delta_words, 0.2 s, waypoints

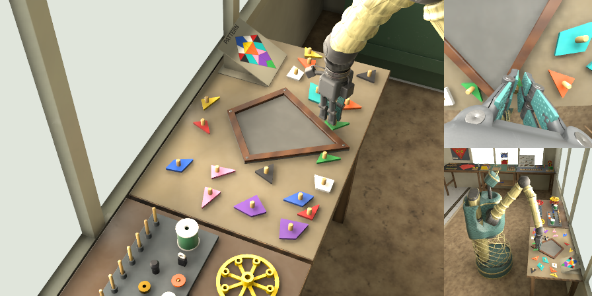R 276 1225 1236, -1 100 -1, 69 1 72, 11. Base. Camera 1281, -1 74 67, 100 2 0

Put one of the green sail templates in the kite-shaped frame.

R left 21 up 18 near 22 cw 7 close 4 B500500500
